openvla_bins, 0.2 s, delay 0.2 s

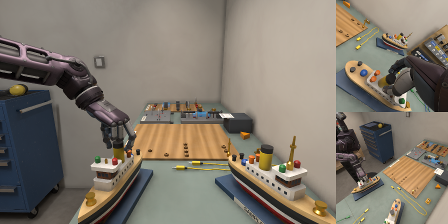R -122 81 486, 3 97 26, 97 3 -24, 35, tips 12 15 105, 20 62 105, 5 64 105, -8 34 54, -18 33 48. Base. Camera 357, -1 -97 -26

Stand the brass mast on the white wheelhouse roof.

128 116 124 128 128 128 112 128 128 128 128 128 128 128 128 128 128 128 128 129 128 129 128 128 128
